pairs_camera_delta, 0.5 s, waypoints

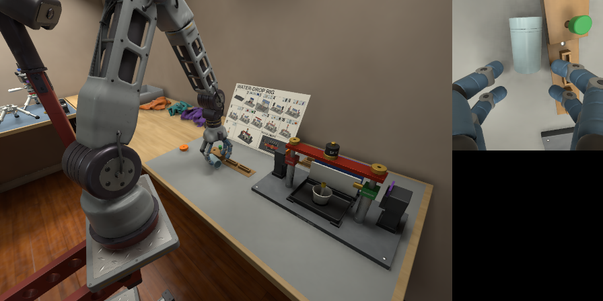R -37 28 869, 7 85 52, 85 -33 42, 57, tips 18 -37 146, 18 37 146, -18 36 146, -18 -37 146. Base. Camera 1291, -6 -85 -52

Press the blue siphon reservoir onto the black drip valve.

position x=+2 y=+28 z=+18 rotation rx=+0.1 ry=-0.4 rz=-0.4 grip=-17 thumb thumb_x=+0 thumb_y=+10 thumb_z=+0 index index_x=+0 index_y=-10 index_z=+0 middle middle_x=+0 middle_y=-10 middle_z=+0 ring ring_x=+0 ring_y=+10 ring_z=+0 | base forward=+0 left=+0 turn_left=+0.0
